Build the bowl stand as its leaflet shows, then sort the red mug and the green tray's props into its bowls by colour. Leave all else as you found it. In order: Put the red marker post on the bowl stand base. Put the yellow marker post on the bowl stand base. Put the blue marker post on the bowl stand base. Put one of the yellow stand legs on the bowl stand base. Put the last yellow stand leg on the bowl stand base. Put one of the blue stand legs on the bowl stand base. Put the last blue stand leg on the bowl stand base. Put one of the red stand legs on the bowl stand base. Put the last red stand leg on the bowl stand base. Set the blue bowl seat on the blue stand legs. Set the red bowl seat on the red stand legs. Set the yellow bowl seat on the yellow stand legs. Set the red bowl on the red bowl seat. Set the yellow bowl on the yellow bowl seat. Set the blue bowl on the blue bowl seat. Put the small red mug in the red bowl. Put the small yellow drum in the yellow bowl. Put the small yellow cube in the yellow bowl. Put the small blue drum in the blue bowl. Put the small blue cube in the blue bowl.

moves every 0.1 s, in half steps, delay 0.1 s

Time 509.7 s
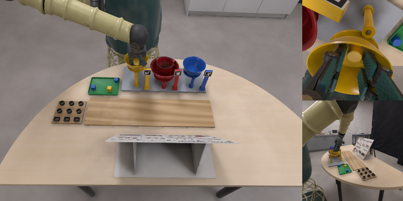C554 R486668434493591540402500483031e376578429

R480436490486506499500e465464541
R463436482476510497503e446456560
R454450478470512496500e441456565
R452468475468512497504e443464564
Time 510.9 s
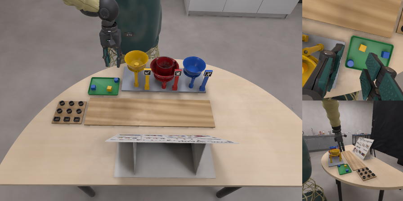C554 R458662418498597478400500509039e350562461

R461580479472510504500e508500493
R469590483479508504500e520506474
R478594489485506503500e525514458
R487588493489504502500e527522451
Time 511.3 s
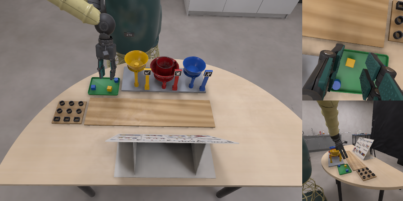C554 R451680414494593463401500515039e353564456

R495572497e524524456
R500550500e517520467
R500526502e510512482
Re503506495
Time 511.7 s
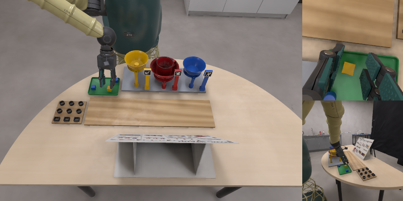C554 R450692414494592461401500516039e356568449

hold
hold
R502510500498502500500
R504522501
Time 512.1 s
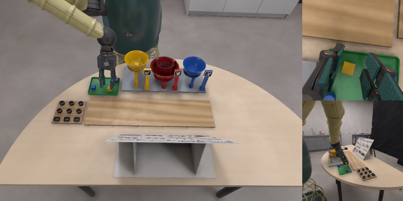C554 R450693414493591460401500516039e357569448

R502528500
R500526500
R500518500
R502508500
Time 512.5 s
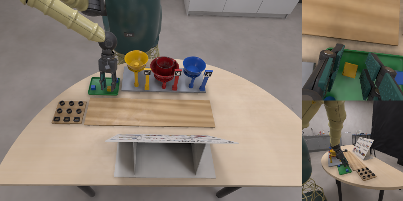C554 R450698414493591460401500516039e359571445

R502502500
hold
R500500500500500500461
hold
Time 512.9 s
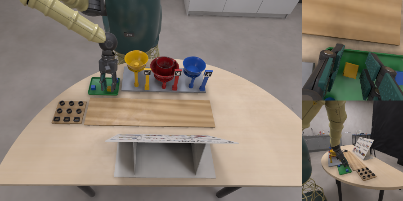C554 R450698414493591460401500516038e359571444

hold
hold
hold
hold
R500476500
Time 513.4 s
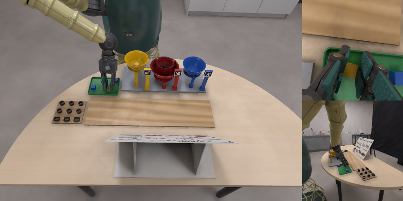C554 R450698414493591460401500516021e359571444

R500448500e485476534
R503422505e479466551
R505406505e479460561
R512398509502496502500e480460563
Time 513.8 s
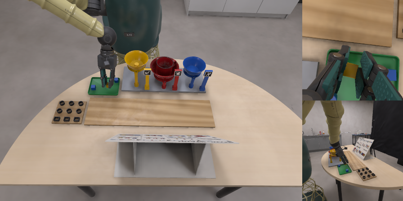C554 R450686414493591460401500516021e355564455

R520398512502494500500e486464556
R529404516500494500500e493466550
R538410524500490500500e503466542
R552422534500486502500e515468528
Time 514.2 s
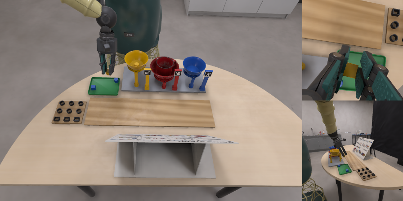C554 R455664418495591460401500512021e353556466

R565434542500484500500
R578462547500480500500
R585486553502478500500e560474488
R585516553502478500500e569482472
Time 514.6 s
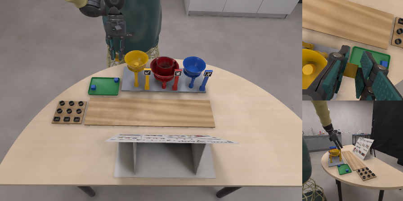C554 R470653427500591459400499499021e363549467

R577538549500480498500e575486463
R561558538500484498500e572494458
R540568525500488498500e564502459
R520564512e544508465
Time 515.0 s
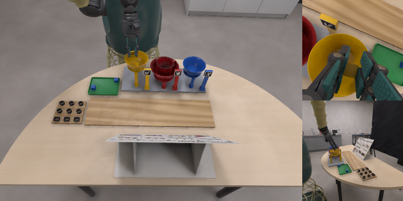C554 R484662437505591459401499486021e379547460

R505546503
R500526502
hold
R502500500
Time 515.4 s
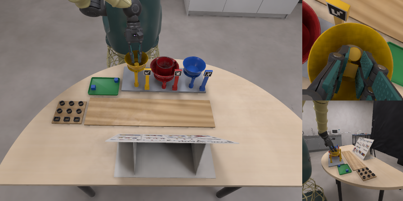C554 R486670438506591460401500484021e383548456

hold
R500500500
hold
hold
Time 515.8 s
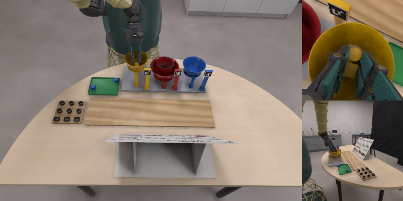C554 R486670438506591460401500484021e383548456

R500500500
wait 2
R500500500500500500514
R500500500502500500507
hold
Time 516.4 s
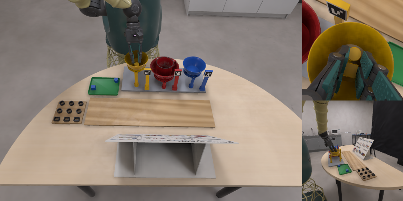C554 R485670438506591460401500484024e383548456

R500500500500500500500
hold
hold
hold
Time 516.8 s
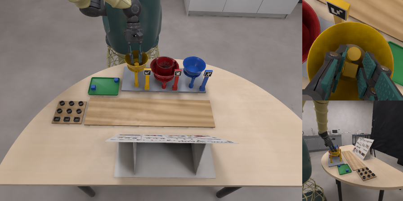C554 R485670438506592460401500484028e383548456

hold
hold
R502498500
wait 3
R496478499502498500500
R490454498504496501503e455502519
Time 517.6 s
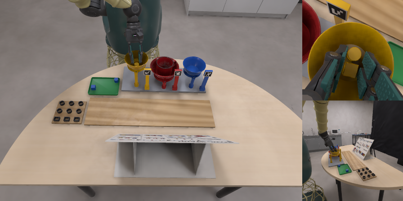C554 R486669438506592461401500484028e381548457

R473434492512490503503e417522517
R456428484520484504505e391542513
R447438480523480505500e390556505
R445452480525478507500e407560496
